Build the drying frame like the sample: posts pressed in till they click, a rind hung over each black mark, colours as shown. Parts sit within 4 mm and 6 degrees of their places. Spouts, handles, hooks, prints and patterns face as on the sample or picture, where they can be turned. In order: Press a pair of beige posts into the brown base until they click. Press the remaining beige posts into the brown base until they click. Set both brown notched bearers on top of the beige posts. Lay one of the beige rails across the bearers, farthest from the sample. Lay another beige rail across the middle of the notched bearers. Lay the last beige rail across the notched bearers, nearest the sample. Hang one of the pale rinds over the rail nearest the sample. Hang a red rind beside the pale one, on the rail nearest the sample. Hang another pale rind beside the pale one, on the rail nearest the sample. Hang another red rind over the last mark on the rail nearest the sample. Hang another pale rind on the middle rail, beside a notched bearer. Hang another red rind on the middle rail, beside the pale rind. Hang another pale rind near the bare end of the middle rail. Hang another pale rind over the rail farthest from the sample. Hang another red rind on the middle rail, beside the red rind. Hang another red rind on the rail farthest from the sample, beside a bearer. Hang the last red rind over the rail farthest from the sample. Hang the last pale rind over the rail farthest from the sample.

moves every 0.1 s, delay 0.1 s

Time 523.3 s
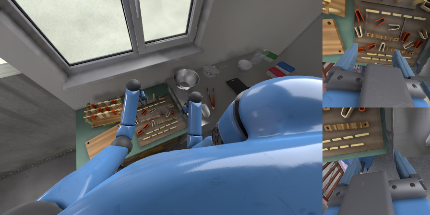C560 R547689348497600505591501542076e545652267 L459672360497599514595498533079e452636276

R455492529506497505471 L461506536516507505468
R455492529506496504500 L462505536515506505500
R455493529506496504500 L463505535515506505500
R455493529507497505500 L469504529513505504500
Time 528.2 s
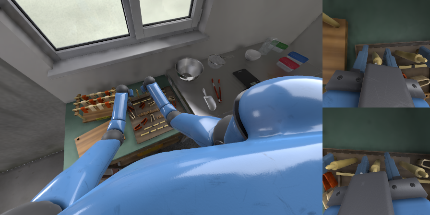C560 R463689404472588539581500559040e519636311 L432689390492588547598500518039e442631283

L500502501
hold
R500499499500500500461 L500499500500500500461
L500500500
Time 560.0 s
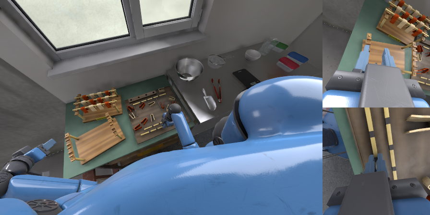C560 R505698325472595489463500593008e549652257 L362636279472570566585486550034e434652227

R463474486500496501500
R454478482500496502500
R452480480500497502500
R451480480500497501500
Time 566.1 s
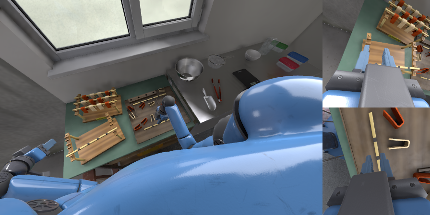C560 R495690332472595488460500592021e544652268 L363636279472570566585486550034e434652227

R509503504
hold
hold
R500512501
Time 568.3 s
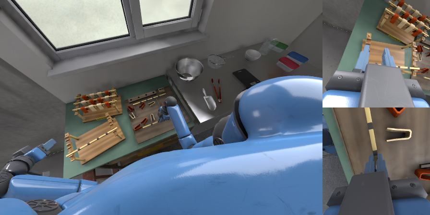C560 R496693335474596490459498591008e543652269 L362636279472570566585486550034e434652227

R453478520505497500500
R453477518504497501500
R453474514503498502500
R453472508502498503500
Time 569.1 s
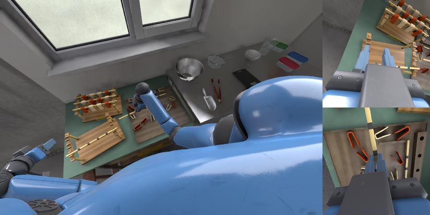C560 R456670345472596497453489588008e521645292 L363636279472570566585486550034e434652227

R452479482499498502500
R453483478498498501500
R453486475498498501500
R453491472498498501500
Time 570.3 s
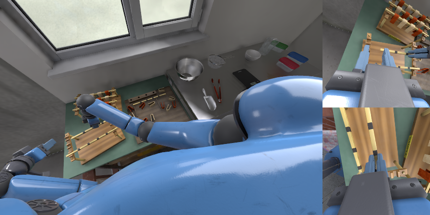C560 R395662309474595485445498584008e483624290 L363636279472570566585486550034e434652227

R475509479499499499500
R487505489
R497501497
R501500501
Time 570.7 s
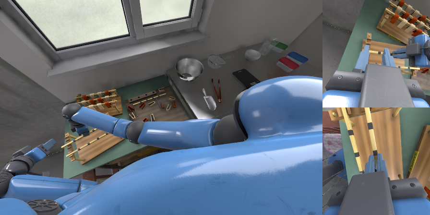C560 R384666299476596483444500583008e475615287 L363636279472570566585486550034e434652227

hold
R500501501
R500506501
R500511500
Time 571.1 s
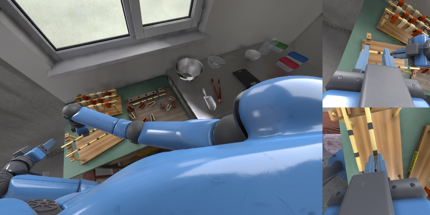C560 R384666299475595483444500583008e474615287 L362636279472570566585486550034e434652227

R500513500
R501511500
R501506500
hold
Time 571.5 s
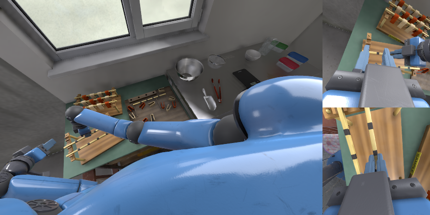C560 R384671299475595483444500583008e475615287 L363636279472570566585486550034e434652227

R500500500
hold
R500500500500499500513
hold
R500500500500500500500
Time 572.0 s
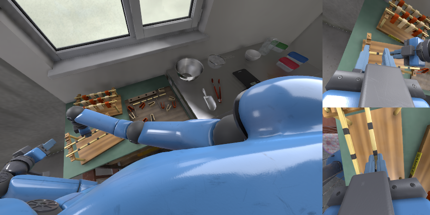C560 R384671300476595483444500583008e475615287 L363636279472570566585486550034e434652227

hold
hold
hold
R501498501
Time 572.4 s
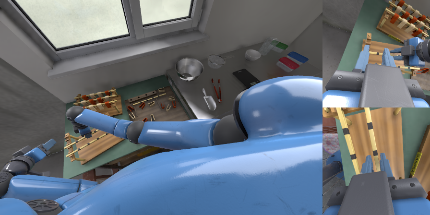C560 R384671300476596483444500583021e475615287 L363636279472570566585486550034e434652227

R503489503
R507480507500501500500
R519482519500502500500
R531491530500503500500
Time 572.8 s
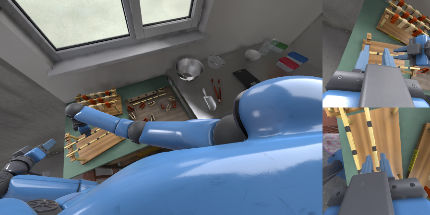C560 R386666302475595484445500583021e476616288 L363636279472570566585486550034e434652227

R538497536500503500500
R539500538500502500500
R539503537500502499500
R538505536500502499500
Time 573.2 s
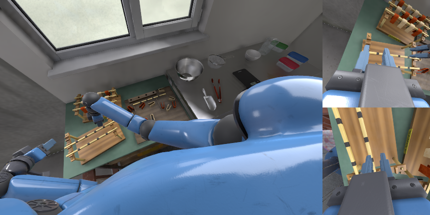C560 R402665318474595485448500586021e486626293 L362636279472570566585486550034e434652227

R537506536500502500500
R537506536500502500500
R539507536500502499500
R538509536500502500500
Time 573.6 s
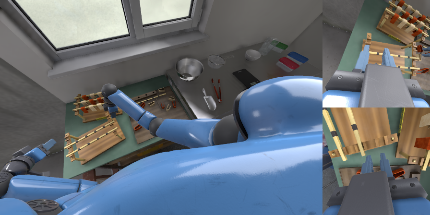C560 R419667334474595485451500587021e497631298 L363636279472570566585486550034e434652227

R538510536500502500500
R538510536
R537510535500502499500
R537512535
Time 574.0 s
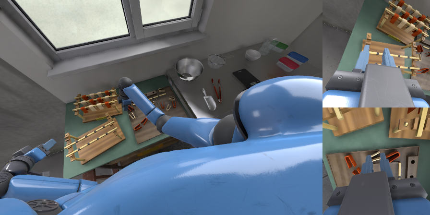C560 R436671350474595486453500588021e506634303 L363636279472570566585486550034e434652227

R537513535500502500500
R538513536500502500500
R538513535501502500500
R537513535501502500500
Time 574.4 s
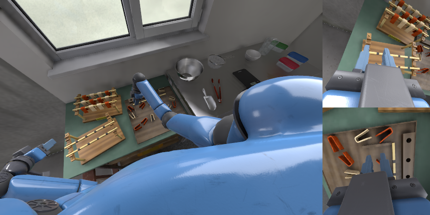C560 R452677366473595486456501590021e513635309 L363636279472570566585486550034e434652227

R536515534500502500500
R536515535500502500500
R537514535501503500500
R536513534
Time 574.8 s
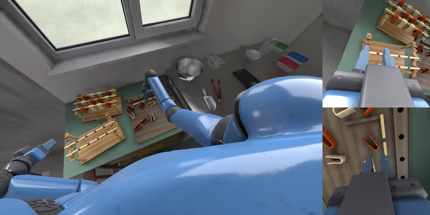C560 R469684381473595487459500591021e519633316 L363636279472570566585486550034e434652227

R531512529500502499500
R523509522
R513504512
R504500503501500500500
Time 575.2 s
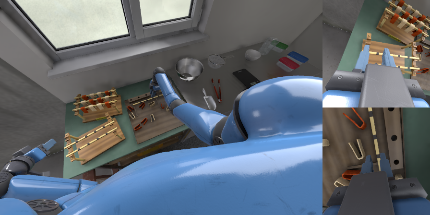C560 R481689393473595487461501592021e524628324 L362636279472570566585486550034e434652227

hold
hold
hold
hold
R500513501
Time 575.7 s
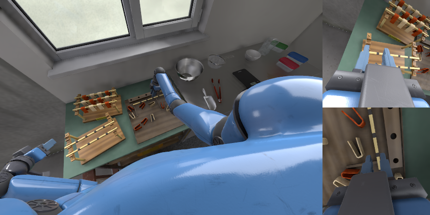C560 R481689393473595488461500592021e524628325 L363636279472570566585486550034e434652227

R499525500
R500527499
R500523500
R500514500
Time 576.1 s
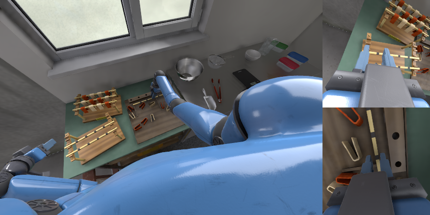C560 R481697393473595488461500592021e524627326 L363636279472570566585486550034e434652227

R500504500
hold
R500499500500500500479
hold
hold
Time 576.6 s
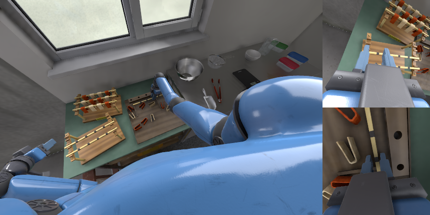C560 R481701393473595488461500592021e523626327 L363636279472570566585486550034e434652227

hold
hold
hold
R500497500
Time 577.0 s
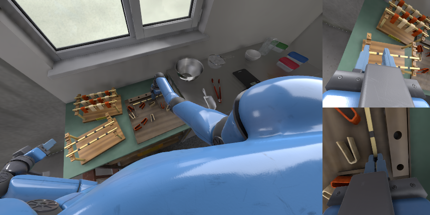C560 R481701393473595488461500592008e523625327 L363636279472570566585486550034e434652227

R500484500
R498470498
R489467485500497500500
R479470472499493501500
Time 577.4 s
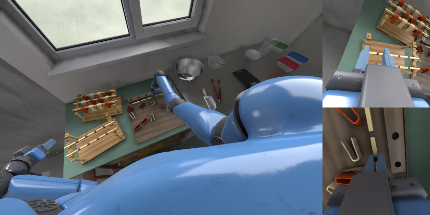C560 R480694393473596489461500592009e524627325 L363636279472570566585486550034e434652227

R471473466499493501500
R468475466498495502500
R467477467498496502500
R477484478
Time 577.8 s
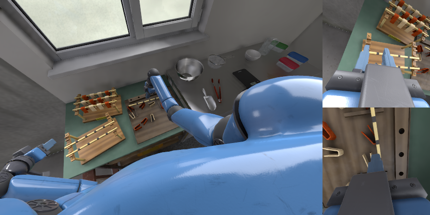C560 R469682380472595485453500588000e521633317 L363636279472570566585486550034e434652227

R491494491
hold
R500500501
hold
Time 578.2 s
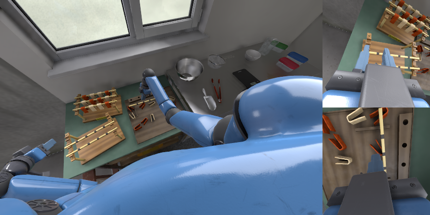C560 R463678374472595484451500587000e519634314 L363636279472570566585486550034e434652227

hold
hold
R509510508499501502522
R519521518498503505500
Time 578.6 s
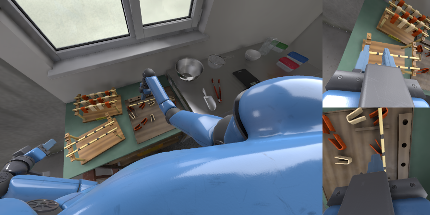C560 R463678374472595484451500587000e518634314 L363636279472570566585486550034e434652227

R525529525497504507500
R526531526496504507500
R517529516498503505500
R506525506
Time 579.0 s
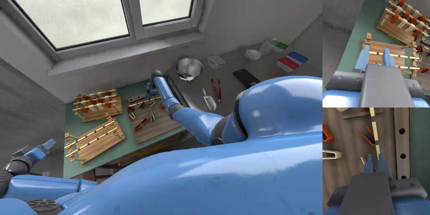C560 R473689383463591481456501590021e524631320 L362636279472570566585486550034e434652227

R500520499
R499514499
hold
R500502500
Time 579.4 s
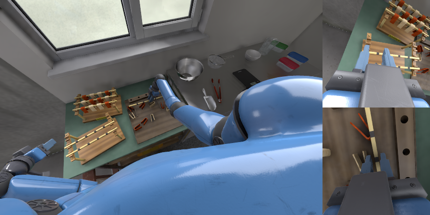C560 R474698385461590481457500590022e525630322 L363636279472570566585486550034e434652227

hold
R501500500500500500478
R500499500
hold
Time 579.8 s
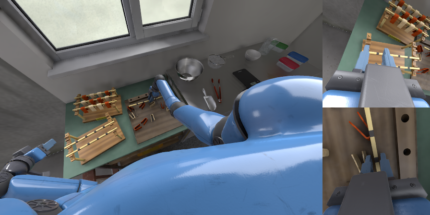C560 R474699385461590482457500590022e524630322 L363636279472570566585486550034e434652227

hold
hold
hold
R500497500
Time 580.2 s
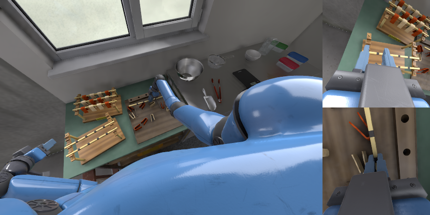C560 R474699385461590482457500590009e524630322 L363636279472570566585486550034e434652227

R500484500
R498470498
R489465486500498500500
R479468474499495501500
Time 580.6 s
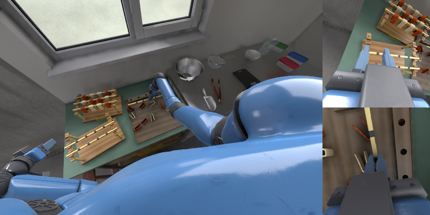C560 R474692385461590482457499590008e525631321 L363636279472570566585486550034e434652227

R471472469499495501500
R466476468500497500500
R464479469500498500500
R463481470500498499500
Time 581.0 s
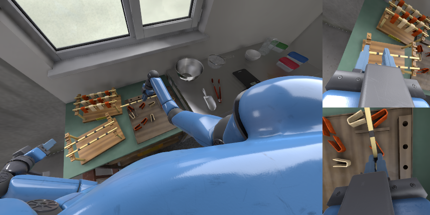C560 R462680373462590480452499588008e521635314 L363636279472570566585486550034e434652227

R462482470501498499500
R462483470501498499500
R462484470500498499500
R461485472501499499500
